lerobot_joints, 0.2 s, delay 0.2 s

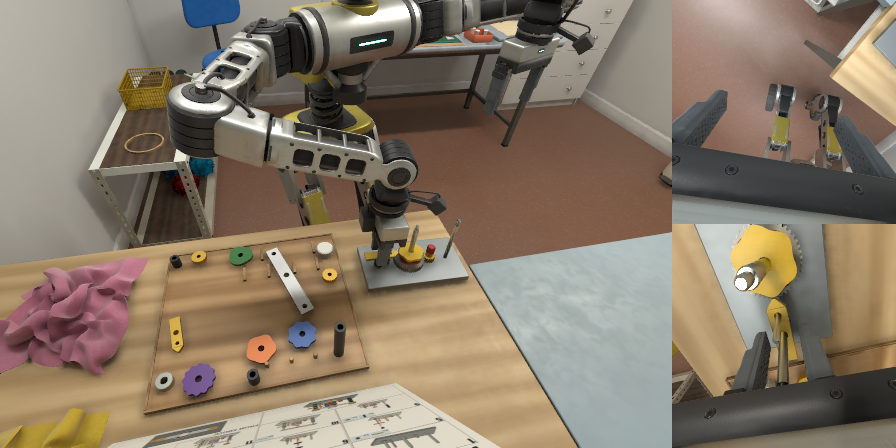R joints 92 46 -104 106 -93 77 -6, 426 -189 58, 0 0 -100, 92 -40 0, 31. L joints 112 49 -88 116 111 -100 69, 362 178 256, 0 0 -100, 0 -100 0, 110. Torso joints 356. Base. Camera 741 -510 571, -59 40 -71, 54 84 2
{"right_j1.pos": 91.7, "right_j2.pos": 45.9, "right_j3.pos": -104.4, "right_j4.pos": 106.3, "right_j5.pos": -92.7, "right_j6.pos": 77.3, "right_j7.pos": -5.9, "right_grip.pos": 28, "left_j1.pos": 111.6, "left_j2.pos": 49.4, "left_j3.pos": -88.1, "left_j4.pos": 116.4, "left_j5.pos": 111.0, "left_j6.pos": -99.8, "left_j7.pos": 69.2, "left_grip.pos": 100, "t1.pos": 356.5, "forward.pos": 0.0, "left.pos": 0.0, "turn_left.pos": 0.0}

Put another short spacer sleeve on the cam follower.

{"right_j1.pos": 93.9, "right_j2.pos": 51.3, "right_j3.pos": -103.6, "right_j4.pos": 110.7, "right_j5.pos": -91.5, "right_j6.pos": 79.5, "right_j7.pos": -7.1, "right_grip.pos": 28, "left_j1.pos": 111.7, "left_j2.pos": 49.3, "left_j3.pos": -88.1, "left_j4.pos": 116.4, "left_j5.pos": 111.0, "left_j6.pos": -99.9, "left_j7.pos": 69.3, "left_grip.pos": 100, "t1.pos": 356.5, "forward.pos": 0.0, "left.pos": 0.0, "turn_left.pos": 0.0}
